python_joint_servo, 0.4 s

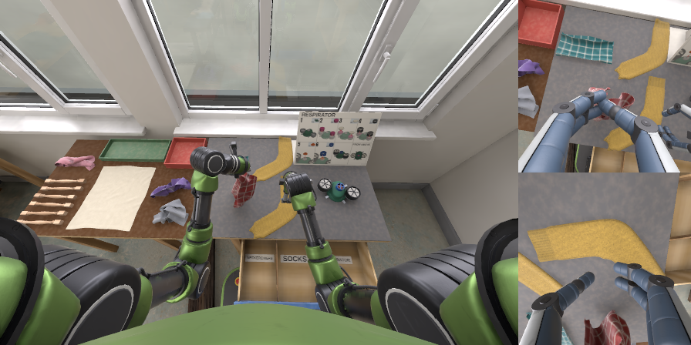R joints -16 -6 116 -10 -71 -159, 473 -120 882, 1 7 -100, -100 6 0, 27, tips 0 -23 145, 12 21 147, -12 21 147. L joints -13 3 130 31 -96 111, 508 80 1032, 43 3 -90, 6 -100 0, 0, tips 0 0 143, 12 -6 148, -12 -10 145. Torso joints 659. Base. Head 0 57. Camera 103 0 1651, 54 0 -84, 0 -100 0
right.servo_j([-0.275, -0.107, 2.027, -0.176, -1.238, -2.782])
right.gripper.move(0.027)
right.move_thumb(0.000, -0.023, 0.145)
right.move_index(0.012, 0.021, 0.147)
right.move_middle(-0.012, 0.021, 0.147)
left.servo_j([-0.231, 0.055, 2.267, 0.549, -1.673, 1.942])
left.gripper.move(0.000)
left.move_thumb(0.000, 0.000, 0.143)
left.move_index(0.012, -0.006, 0.148)
left.move_middle(-0.012, -0.010, 0.145)
torso.move(0.659)
base.move(0.000, 0.000, 0.000)
head.move(0.002, 0.999)

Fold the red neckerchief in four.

right.move_middle(-0.012, 0.022, 0.147)
left.move_thumb(0.000, -0.020, 0.129)
left.move_index(0.012, 0.018, 0.135)
left.move_middle(-0.012, 0.005, 0.138)
